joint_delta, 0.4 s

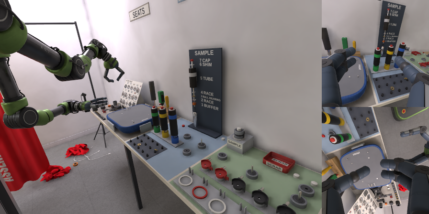R joints -49 56 54 -38 -91 -119, 594 258 426, 3 -1 -100, -94 33 -3, 18, tips 0 -18 129, 12 17 131, -12 17 131. L joints 42 -7 92 89 -104 -5, 506 294 305, 93 -38 0, -38 -93 0, 78, tips 0 48 146, 12 -47 147, -12 -47 147. Torso joints 788. Base. Camera 123 -804 624, 57 75 -34, 76 -64 -12

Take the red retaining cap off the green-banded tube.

R505498504504501497499t500500500i500500499m500500499 L493499501499507501501t500500500i500500500m500500500 B546467509
